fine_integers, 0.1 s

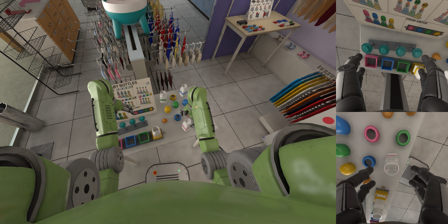R 426 -175 163, -1 0 -100, -88 -47 1, 82, tips 19 -49 146, 18 49 146, -18 49 146, -18 -49 146. L 458 264 216, 0 0 -100, 36 -93 0, 126, tips 18 74 147, 18 -74 147, -18 -74 147, -18 74 147. Base. Camera 99 -6 845, 50 -4 -87, -8 -100 0
42622,-17473,16265,26893,-16202,-156,8152,1882,-4853,14619,1842,4899,14632,-1842,4892,14628,-1842,-4914,14619,45844,26401,21570,-30892,-5693,25,12610,1842,7400,14657,1842,-7407,14654,-1842,-7407,14654,-1842,7407,14654,0,0,0

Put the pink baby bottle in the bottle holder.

42697,-17826,14793,26977,-16077,24,8149,1879,-4873,14619,1842,4928,14632,-1842,4920,14627,-1842,-4942,14619,45831,26442,21563,-30891,-5694,29,12610,1842,7400,14657,1842,-7407,14654,-1842,-7407,14654,-1842,7407,14654,0,-2,-1
